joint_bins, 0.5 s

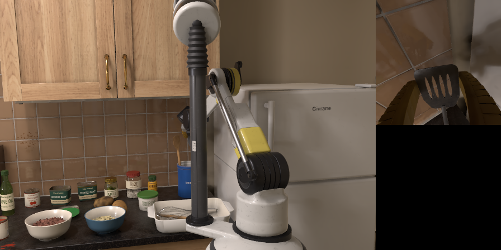R joints -53 46 118 -40 41 -130, 638 630 280, 79 35 -51, 38 -92 -3, 74. Torso joints 230. Camera -989 -427 625, 82 55 -15, 56 -83 -2

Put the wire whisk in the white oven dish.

129 125 128 141 122 109 159 128
